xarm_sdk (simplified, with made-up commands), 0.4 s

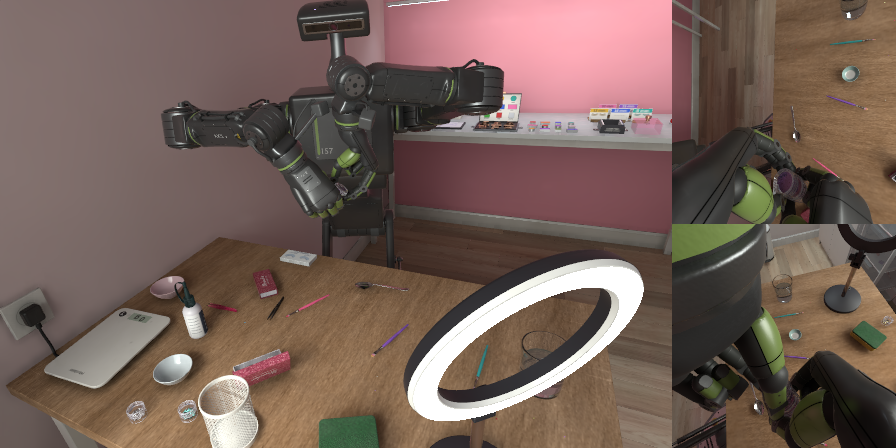R 441 9 280, -65 16 -74, 66 59 -46, 1, tips 16 31 123, 18 48 123, 6 46 60, -10 43 56, -22 42 51. L 448 23 316, 3 -59 -81, 40 -73 55, 12, tips -1 -34 121, 25 -60 124, 11 -62 127, -10 -43 56, -22 -41 51. Base. Camera 1202 111 621, -89 -12 -45, -10 99 -8
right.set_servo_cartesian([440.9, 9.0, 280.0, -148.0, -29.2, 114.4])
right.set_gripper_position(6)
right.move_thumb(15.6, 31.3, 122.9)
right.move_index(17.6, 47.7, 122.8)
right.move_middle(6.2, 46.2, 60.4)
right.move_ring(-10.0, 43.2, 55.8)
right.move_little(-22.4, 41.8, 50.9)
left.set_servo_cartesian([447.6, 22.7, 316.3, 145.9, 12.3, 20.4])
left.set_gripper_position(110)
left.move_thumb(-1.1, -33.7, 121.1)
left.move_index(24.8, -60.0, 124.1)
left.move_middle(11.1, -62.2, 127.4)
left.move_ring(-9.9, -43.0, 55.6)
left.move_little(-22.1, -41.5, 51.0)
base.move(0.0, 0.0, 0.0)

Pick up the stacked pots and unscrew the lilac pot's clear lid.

right.set_servo_cartesian([440.8, 9.7, 279.0, -148.3, -29.2, 114.4])
right.set_gripper_position(0)
right.move_thumb(19.5, 65.3, 108.1)
right.move_index(23.6, 20.1, 105.6)
right.move_middle(6.3, 45.5, 62.5)
right.move_ring(-10.1, 43.4, 55.7)
right.move_little(-22.1, 41.8, 50.8)
left.set_servo_cartesian([447.5, 22.9, 316.2, 146.0, 12.4, 20.4])
left.set_gripper_position(0)
left.move_thumb(18.2, -63.9, 109.4)
left.move_index(21.6, -47.4, 119.3)
left.move_middle(4.5, -38.0, 116.0)
left.move_ring(-9.9, -43.2, 55.3)
left.move_little(-21.4, -40.7, 51.8)
base.move(0.1, 0.0, 0.0)
